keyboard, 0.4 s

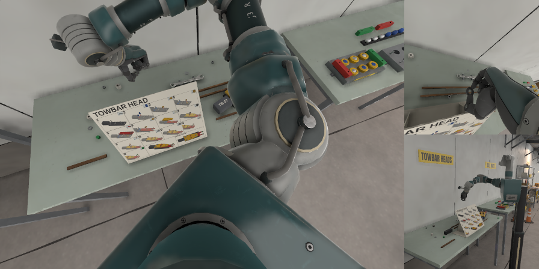R -230 407 387, 1 100 -1, 20 0 98, 8, tips 18 30 107, 18 62 108, 6 44 67, -10 42 60, -21 40 54. Base. Head -49 69. Camera 732, 0 93 36, 100 0 0

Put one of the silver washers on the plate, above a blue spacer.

> d87 f4 w46 e12 x3
